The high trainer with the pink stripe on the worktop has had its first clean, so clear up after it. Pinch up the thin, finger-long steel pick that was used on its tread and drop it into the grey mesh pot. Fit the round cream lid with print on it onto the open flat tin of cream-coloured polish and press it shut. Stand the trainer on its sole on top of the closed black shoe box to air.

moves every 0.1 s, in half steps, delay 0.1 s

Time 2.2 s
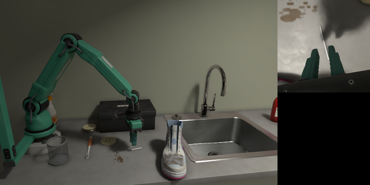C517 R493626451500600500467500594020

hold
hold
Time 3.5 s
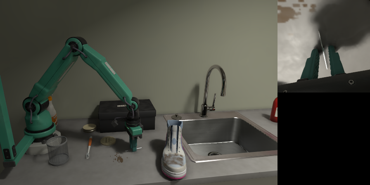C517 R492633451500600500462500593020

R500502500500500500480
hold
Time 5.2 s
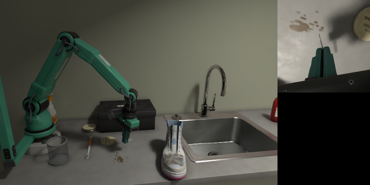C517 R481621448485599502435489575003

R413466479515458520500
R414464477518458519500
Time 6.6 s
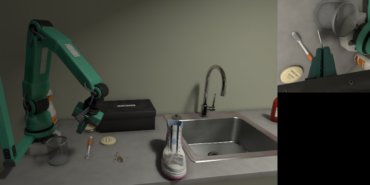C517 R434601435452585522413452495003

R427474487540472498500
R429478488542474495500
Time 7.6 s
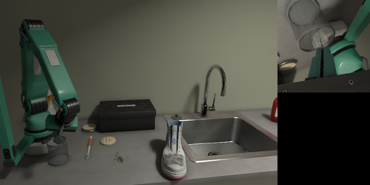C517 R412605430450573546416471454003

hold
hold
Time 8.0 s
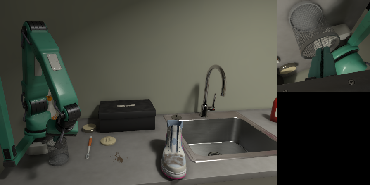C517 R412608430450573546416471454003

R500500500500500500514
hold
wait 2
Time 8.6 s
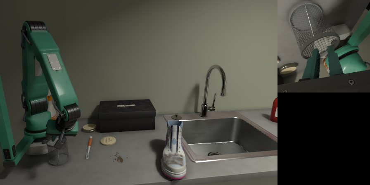C517 R412608430450573546416471454017

R518476495497488488500
R532466501493478481500
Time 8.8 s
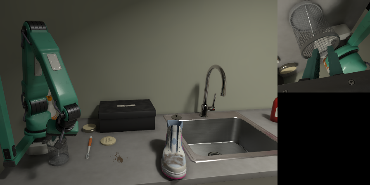C517 R412607430450574546416472454017

R546464514487470479540
R556472532483466479540
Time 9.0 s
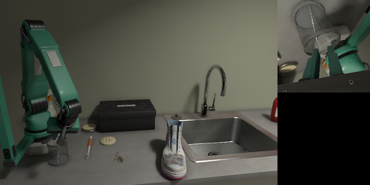C517 R414605430452577542417475450017

R563484546479462478540
R566498554480462476540
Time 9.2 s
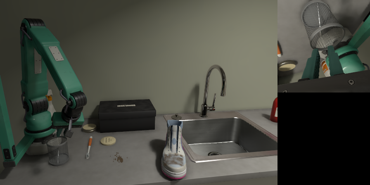C517 R419602432453581534421478443028

R569510557483462475540
R570522558485462474531
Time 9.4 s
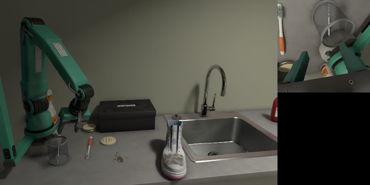C517 R425601438456587522428479434079

R570534558489462471500
R570542560492462470500
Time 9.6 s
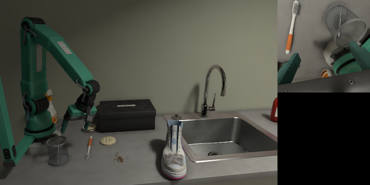C517 R430603442459590515432481429099

R570548560494462469500
R571550561497462468500
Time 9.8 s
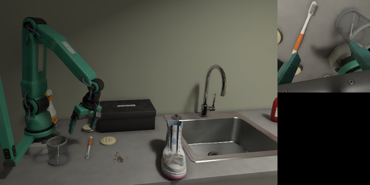C517 R436606447465593508439484422099

R572550559498462466500
R574550560500462467500
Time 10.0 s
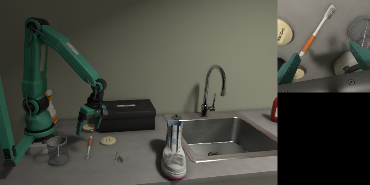C517 R441610452472596503447488416099

R573550561501462468500
R570552560502462470500
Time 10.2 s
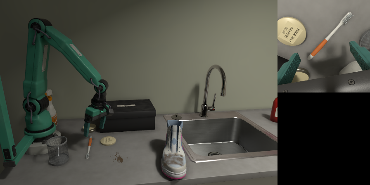C517 R447614457481598501455492411099

R565554556502466472500
R549556542501474478500
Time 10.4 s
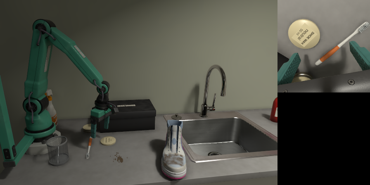C517 R453618463489599500464496407099

R532552526502484486500
R516538514501492492500
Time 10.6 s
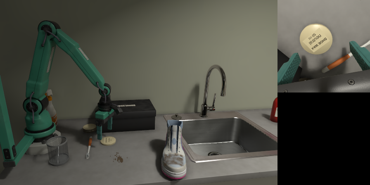C517 R457622467496600500472499404099

hold
hold
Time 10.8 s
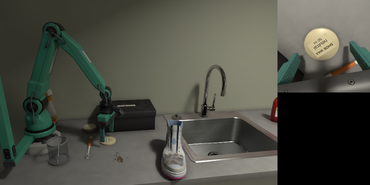C517 R459626468499600500475500403099

R500502500
hold
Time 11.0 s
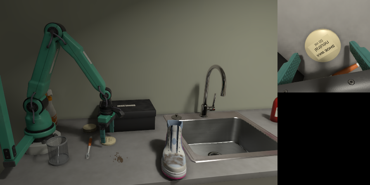C517 R460627468500600500476500403099

hold
R502514501500500500496
R504526502
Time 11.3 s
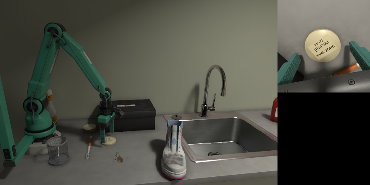C517 R459627468500600500476500403099

R504532502
R504530502
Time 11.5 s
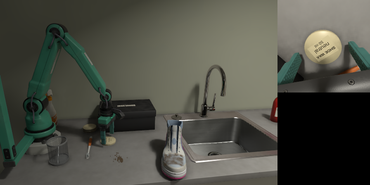C517 R460629469500600500476500403095

R502522501
hold
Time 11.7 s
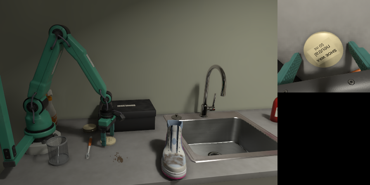C517 R460632469500600500476500403095

R500506500
hold
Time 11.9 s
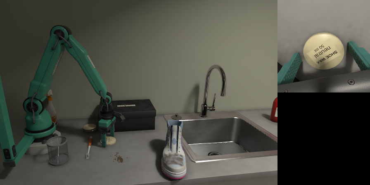C517 R460633469500600500476500403095

hold
R500502500500500500460
R500502500500500500460
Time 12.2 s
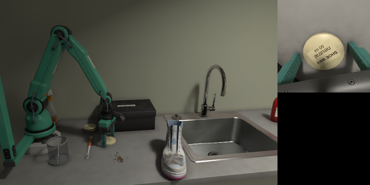C517 R460633469500600500476500403095

R500500500500500500460
R500500500500500500460
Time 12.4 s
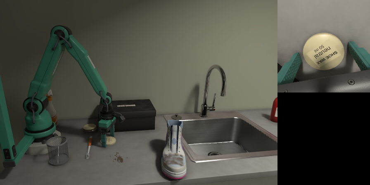C517 R460633469500600500476500403086

R500500500500500500490
R500500500500500500490
R500500500500500500490
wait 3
R496478498500494500500
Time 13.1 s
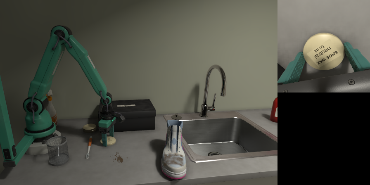C517 R460633469500600500476500403078

R488454497500490500500
R467426496500482500500
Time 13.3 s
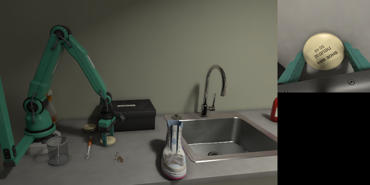C517 R460631469500600500477500403078

R442412493500478500500
R418408498500474500500
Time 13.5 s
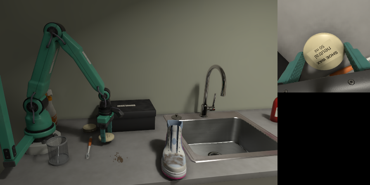C517 R457625468500600500482500402078

R404418509500472500500
R400442538499470502500
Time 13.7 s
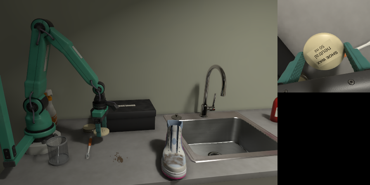C517 R450618468501600500489500401078

R402468566499470502500
R418488590499472502500
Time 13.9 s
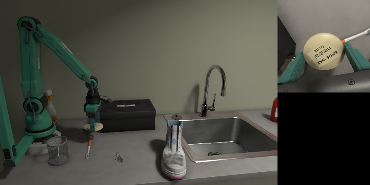C517 R442613471501600500498500400078

R435498600499474502500
R455504591500480500500
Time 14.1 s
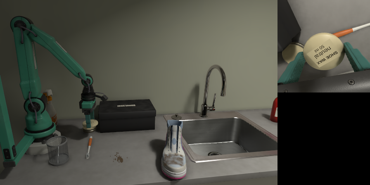C517 R436612478500600500506500400078

R468506571500486500500
R480506544500492500500
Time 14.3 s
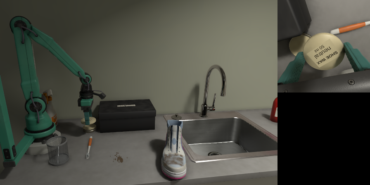C517 R432612486500600500512500401078

hold
hold
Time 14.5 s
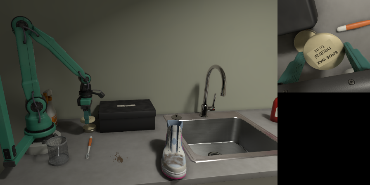C517 R430613489500600500514500401078

hold
hold
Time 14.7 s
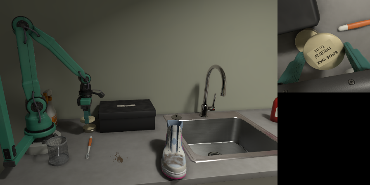C517 R430613489500600500514500401078

R502514516498500505500
R500528533492500512500
R500546553487500518500
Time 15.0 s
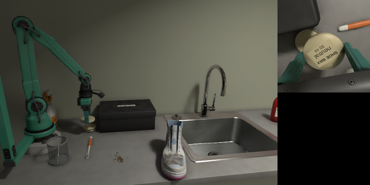C517 R430613490499600500514500401078

R502556560484500521500
R501558551486500518500
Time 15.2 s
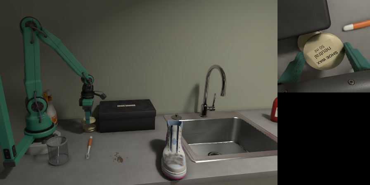C517 R430617495493600495514496401078

R502552534491500511500
R502542516495500506500
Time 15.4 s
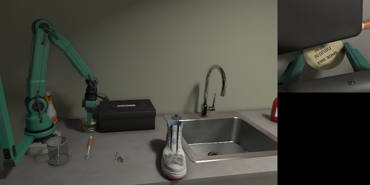C517 R430621499489599491515493401078

R502530505
R498518499
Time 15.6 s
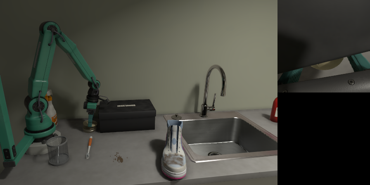C517 R430625501487599489515491402078

R495508496
R494504495501500498500
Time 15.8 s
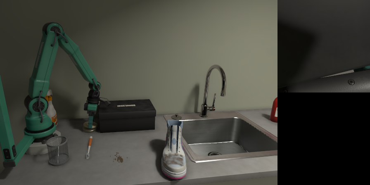C517 R430627501486598489515491402078

R494502495
R495502496504500495500
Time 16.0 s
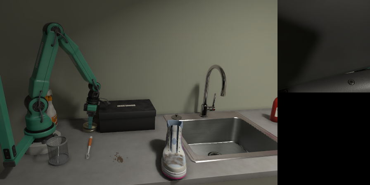C517 R429627500486598489515491402078

R496502498507500490500
R496504498510500487500
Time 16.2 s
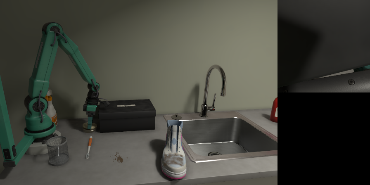C517 R429627500487599490515491401078

R498506499511500485500
R498506499514500484500
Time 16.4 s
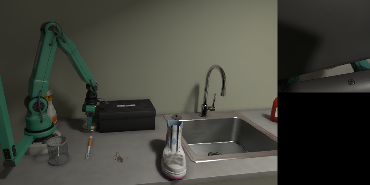C517 R429628500491599492515494401078

R500506500514500484500
R499506497509500489500
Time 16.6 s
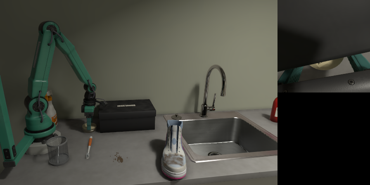C517 R429628500495600496514497401078

hold
R500504500
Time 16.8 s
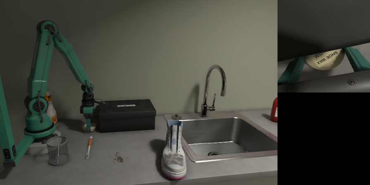C517 R429629500499600499514499401078

hold
hold
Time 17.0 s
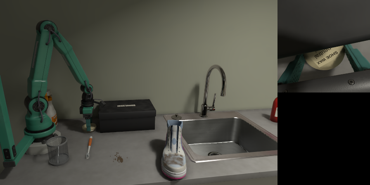C517 R429629500500600500514500401078

R500500500
hold
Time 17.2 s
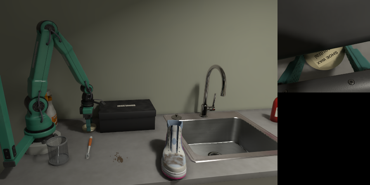C517 R429629500500600500514500401078

hold
R500500500500500500512
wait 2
